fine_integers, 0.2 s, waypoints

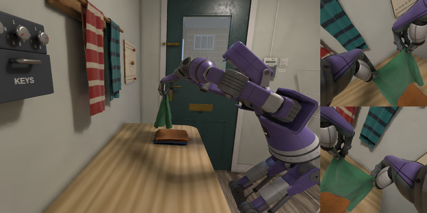R 639 -146 302, 17 7 -98, 98 12 17, 0, tips 13 43 122, 22 57 125, 4 59 125, -12 52 122. L 637 -15 302, 16 -13 -98, -98 13 -17, 0, tips 17 -42 123, 16 -58 126, 4 -55 124, -13 -50 122. Base. Camera 610 982 449, 6 -98 -21, -100 -6 2
63926,-14640,30235,20160,22961,2549,37,1279,4263,12213,2240,5667,12540,386,5933,12522,-1222,5194,12185,63717,-1540,30209,-20227,23388,-3137,0,1724,-4223,12310,1604,-5758,12611,413,-5504,12435,-1256,-5004,12195,0,0,0

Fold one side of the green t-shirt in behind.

63920,-14641,30247,20166,22957,2547,0,1865,6536,11128,1959,4074,11817,432,5006,12091,-1221,5252,12178,63712,-1536,30217,-20225,23388,-3136,0,1857,-6707,11113,1961,-3764,11783,462,-4794,12085,-1256,-4998,12196,7,1,1
